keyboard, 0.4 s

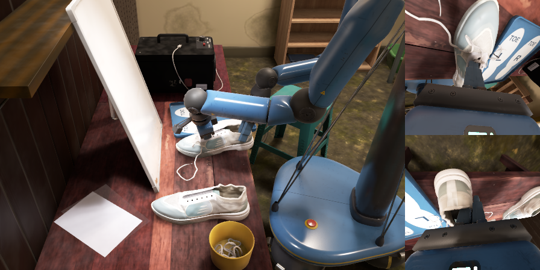R 148 768 1018, -34 89 -30, 34 -19 -92, 9. L 23 750 1004, 16 89 42, -29 -37 88, 0. Base. Camera 825, 1 60 80, 100 -1 0

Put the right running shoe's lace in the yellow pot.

R> x9 L> d9 r24 w8 j4
